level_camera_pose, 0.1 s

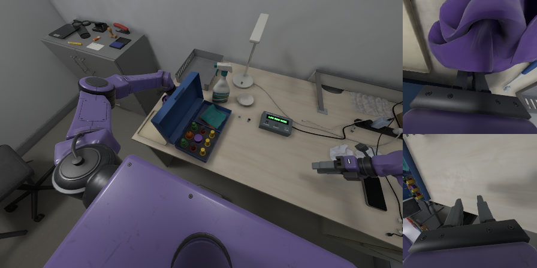R 501 576 141, -50 85 18, 80 53 -28, 34. L -130 680 564, 32 95 -8, 33 -3 94, 16. Base. Head 25 62. Camera 697, 0 88 47, 100 0 0
R625644285450585518580553472034 L467670391532595492533497594016 B500500500 E500500

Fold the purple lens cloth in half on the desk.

L468670392532594494533495594011
